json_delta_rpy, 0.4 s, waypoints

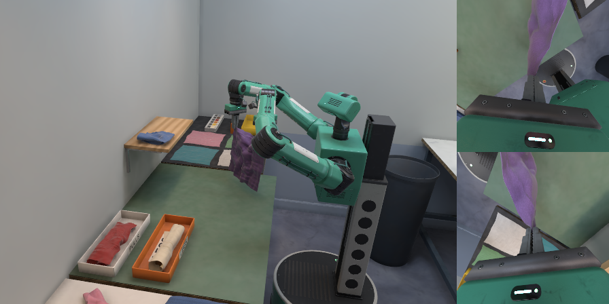R 579 -102 1113, 0 1 -100, 70 71 1, 3. L 413 61 1120, 1 0 -100, -71 -70 0, 0. Base. Camera 316 1724 1754, 14 -91 -39, -98 -18 5

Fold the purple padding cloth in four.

{"right": {"position": {"x": -7.4, "y": -13.5, "z": -20.9}, "rotation": {"roll": 0.0, "pitch": 0.1, "yaw": 0.0}, "grip": 0.04}, "left": {"position": {"x": -13.2, "y": -7.0, "z": -11.4}, "rotation": {"roll": -0.1, "pitch": 0.1, "yaw": 0.0}, "grip": 0.01}, "base": {"forward": -0.1, "left": 0.2, "turn_left": 0.0}}
